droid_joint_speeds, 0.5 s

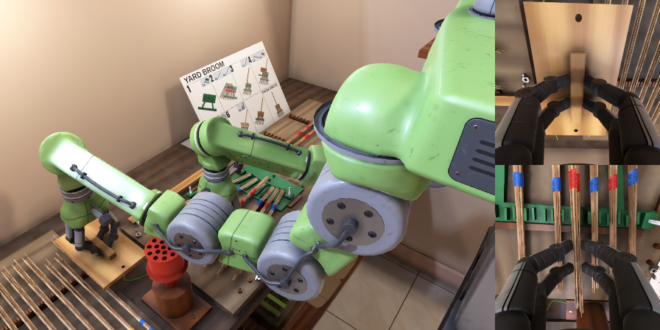R joints -38 0 69 41 56 -143 -91, 454 89 69, 0 -1 -100, -100 -8 0, 7, tips 18 -12 146, 18 11 146, -18 12 146, -18 -12 146. L joints 14 26 47 37 125 142 21, 611 332 93, 0 0 -100, 0 100 0, 12, tips 18 13 146, 18 -15 146, -18 -15 146, -18 13 146. Torso joints 657. Base. Camera -34 554 748, 52 -61 -60, -77 -64 -2

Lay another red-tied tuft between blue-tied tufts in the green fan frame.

[0.00, 0.02, -0.07, 0.02, -0.05, 0.06, -0.04, 1.00, 0.000, 0.000, 0.000, 0.000, 0.000, 0.000, 0.000, 0.000, 0.000, 0.000, 0.000, 0.000, 0.00, 0.00, -0.01, 0.00, 0.00, 0.00, 0.00, 1.00, 0.000, 0.000, 0.000, 0.000, 0.000, 0.000, 0.000, 0.000, 0.000, 0.000, 0.000, 0.000, 0.000, 0.000, 0.000, 0.000]
